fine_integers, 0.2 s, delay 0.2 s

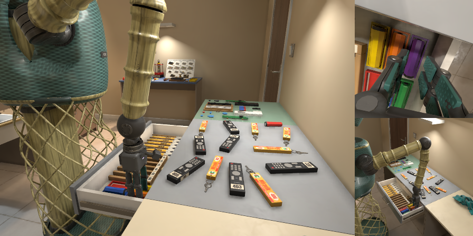R 456 -422 763, 1 0 -100, -15 -99 -1, 30. Base. Camera 661 -1015 1214, -10 94 -31, 99 10 -1
45622,-42199,76345,-31283,2359,-165,3003,0,0,0

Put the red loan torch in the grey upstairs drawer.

46931,-41087,86547,-31295,2363,-128,3003,8,0,0
